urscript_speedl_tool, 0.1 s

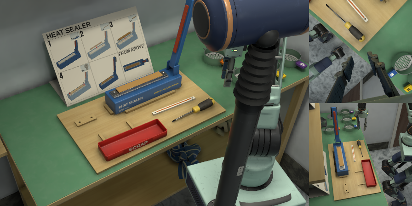R 288 892 1152, 0 100 -2, -2 2 100, 43. Camera 1806, 1 66 75, 100 -2 0

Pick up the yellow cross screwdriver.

speedl(in_tool([0.104, 0.071, 0.154, 0.03, -0.01, -1.55]), a=5)
rq_move(176)
